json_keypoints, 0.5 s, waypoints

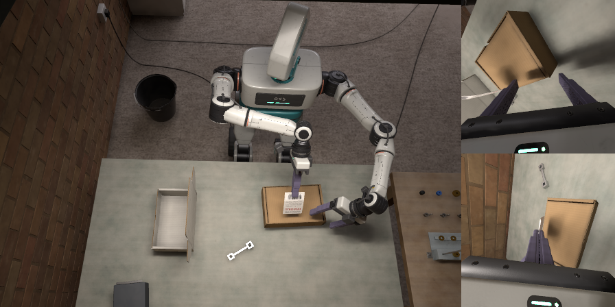R 548 58 214, 66 0 -75, -75 -6 -66, 0. L 616 189 104, 5 -50 -86, 34 82 -46, 100. Base. Camera 941 -176 1518, -39 -1 -92, -5 100 1
{"right": {"points": [469.0, 58.8, 304.6, 555.7, 59.0, 221.1, 540.7, 57.8, 207.8]}, "left": {"points": [610.9, 249.5, 207.1, 636.9, 238.6, 75.9, 596.0, 139.9, 131.1]}, "base": [0.0, 0.0, 0.000]}

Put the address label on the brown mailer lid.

{"right": {"points": [471.0, 65.7, 294.5, 555.9, 67.4, 209.1, 540.6, 66.0, 196.3]}, "left": {"points": [610.6, 248.2, 204.8, 636.8, 238.2, 73.5, 595.8, 139.1, 127.9]}}
